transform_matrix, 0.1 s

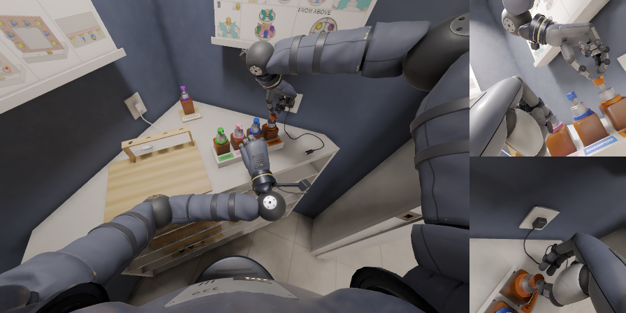R 618 -173 1039, 0 0 -100, 45 -89 0, 13, tips 15 33 124, 23 61 125, 6 61 125, -10 41 66, -21 39 59. L 495 -84 998, 86 7 -51, -49 -16 -85, 0, tips 21 -44 80, 18 -46 124, 6 -44 74, -10 -41 66, -22 -39 60. Camera 126 -4 1395, 62 -3 -78, -4 -100 0
right matrix: 0.894 0.448 -0.002 0.618 0.448 -0.894 0.002 -0.173 -0.001 -0.002 -1.000 1.039; gripper: 0.013; thumb: 0.015 0.033 0.124; index: 0.023 0.061 0.125; middle: 0.006 0.061 0.125; ring: -0.010 0.041 0.066; little: -0.021 0.039 0.059
left matrix: 0.141 -0.493 0.859 0.495 -0.984 -0.162 0.069 -0.084 0.106 -0.855 -0.508 0.998; gripper: 0.000; thumb: 0.021 -0.044 0.080; index: 0.018 -0.046 0.124; middle: 0.006 -0.044 0.074; ring: -0.010 -0.041 0.066; little: -0.022 -0.039 0.060

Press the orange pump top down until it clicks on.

right matrix: 0.894 0.448 -0.002 0.618 0.448 -0.894 0.001 -0.173 -0.001 -0.002 -1.000 1.039; gripper: 0.010; thumb: 0.015 0.034 0.124; index: 0.023 0.058 0.126; middle: 0.006 0.057 0.125; ring: -0.010 0.041 0.065; little: -0.021 0.039 0.060
left index: 0.017 -0.048 0.124; middle: 0.006 -0.043 0.075; ring: -0.010 -0.040 0.067; little: -0.022 -0.039 0.059
